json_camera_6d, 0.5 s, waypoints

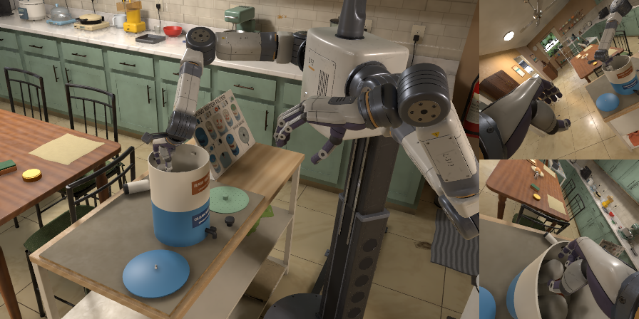R -250 20 1359, -7 84 53, -57 -47 68, 36, tips 15 12 124, 15 81 125, 7 44 74, -10 40 63, -21 39 58. L 111 -23 748, -40 70 59, 81 57 -13, 50, tips 15 -14 125, 21 -79 125, 4 -79 125, -13 -80 121, -27 -82 110. Base. Camera 1776, 3 -87 -49
{"right": {"position": [-0.250, 0.020, 1.359], "rotation": [-0.822, 0.255, -0.510, -0.566, -0.471, 0.676], "gripper": 0.036, "thumb": [0.015, 0.012, 0.124], "index": [0.015, 0.081, 0.125], "middle": [0.007, 0.044, 0.074], "ring": [-0.010, 0.040, 0.063], "little": [-0.021, 0.039, 0.058]}, "left": {"position": [0.111, -0.023, 0.748], "rotation": [0.427, -0.430, 0.795, 0.812, 0.569, -0.129], "gripper": 0.050, "thumb": [0.015, -0.014, 0.125], "index": [0.021, -0.079, 0.125], "middle": [0.004, -0.079, 0.125], "ring": [-0.013, -0.080, 0.121], "little": [-0.027, -0.082, 0.110]}, "base": [0.000, 0.000, 0.000]}

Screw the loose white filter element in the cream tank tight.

{"right": {"position": [-0.250, 0.006, 1.352], "rotation": [-0.286, 0.459, -0.841, -0.958, -0.163, 0.237], "gripper": 0.015, "thumb": [0.015, 0.025, 0.124], "index": [0.014, 0.067, 0.125], "middle": [0.007, 0.044, 0.074], "ring": [-0.010, 0.040, 0.066], "little": [-0.021, 0.039, 0.060]}, "left": {"position": [0.111, -0.023, 0.749], "rotation": [0.427, -0.429, 0.796, 0.811, 0.571, -0.128], "gripper": 0.050, "thumb": [0.015, -0.014, 0.125], "index": [0.021, -0.079, 0.125], "middle": [0.004, -0.079, 0.125], "ring": [-0.013, -0.080, 0.122], "little": [-0.027, -0.082, 0.110]}, "base": [0.000, 0.000, 0.000]}
